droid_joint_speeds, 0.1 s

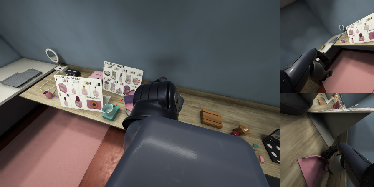R joints -26 37 56 50 83 -49 -99, 162 -764 22, 0 -34 -94, 100 3 -1, 24, tips 14 27 125, 23 66 125, 6 66 126, -10 40 66, -21 39 60. L joints 14 39 -5 130 49 -66 4, 510 201 361, 37 -21 -90, -78 46 -43, 22, tips 15 -29 124, 24 -65 125, 6 -65 125, -10 -41 66, -21 -39 60. Torso joints 832. Base. Head -73 50. Camera 72 -74 760, 18 -62 -76, -96 -29 0

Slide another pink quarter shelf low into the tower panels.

[0.00, 0.00, 0.00, 0.00, 0.00, 0.00, 0.00, 0.86, 0.000, 0.000, 0.000, 0.000, 0.000, 0.000, 0.000, -0.009, 0.000, 0.000, 0.000, 0.000, 0.000, 0.000, 0.000, 0.00, 0.00, 0.00, 0.00, 0.00, 0.00, 0.00, 0.77, 0.000, 0.000, 0.000, 0.000, 0.000, 0.000, 0.000, 0.000, 0.000, 0.000, 0.000, 0.000, 0.000, 0.000, 0.000, 0.000, 0.000, 0.000, 0.00, 0.00, 0.00]
